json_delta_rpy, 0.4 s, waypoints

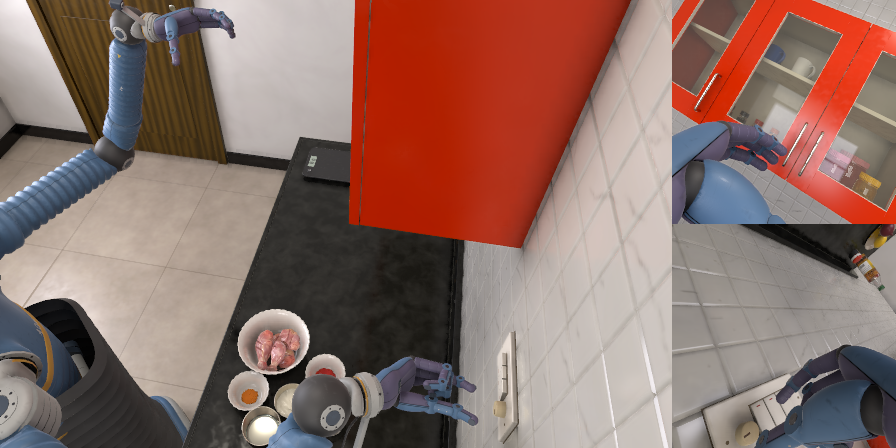R 630 -807 1395, 60 -80 3, 71 51 -48, 38, tips 15 4 143, 15 78 142, 6 35 80, -9 31 70. L 698 68 1592, -6 -99 -10, -95 9 -30, 116, tips 15 27 139, 23 -111 142, 6 -111 142, -11 -111 137. Camera 278 -916 2176, 41 51 -76, 77 -63 0

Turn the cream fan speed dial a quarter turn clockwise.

{"right": {"position": {"x": -33.4, "y": 40.6, "z": -0.3}, "rotation": {"roll": -0.1, "pitch": 0.5, "yaw": 0.3}, "thumb": {"thumb_x": -0.6, "thumb_y": -1.2, "thumb_z": -0.2}, "index": {"index_x": -0.5, "index_y": 0.2, "index_z": -0.3}, "middle": {"middle_x": 0.0, "middle_y": -0.2, "middle_z": 0.4}, "ring": {"ring_x": 0.0, "ring_y": 0.0, "ring_z": 0.1}}, "left": {"position": {"x": 0.7, "y": -0.4, "z": 0.2}}}
